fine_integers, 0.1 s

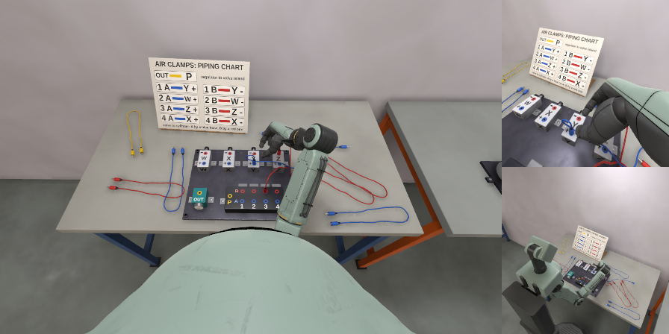R 612 -45 141, -2 48 -87, 100 8 3, 12, tips 19 34 149, 21 78 150, 8 53 89, -13 49 80. Base. Head 0 56. Camera 101 0 782, 56 0 -83, 0 -100 0
61208,-4513,14116,-18563,-20194,-5064,1216,1922,3408,14872,2064,7811,15000,837,5259,8904,-1329,4861,7965,0,0,0,14,9773

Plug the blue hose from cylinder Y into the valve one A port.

61263,-5098,15914,-18520,-20185,-5024,1232,1938,3380,14859,2032,7876,15022,834,5242,8900,-1327,4862,7976,-10,0,1,12,9773
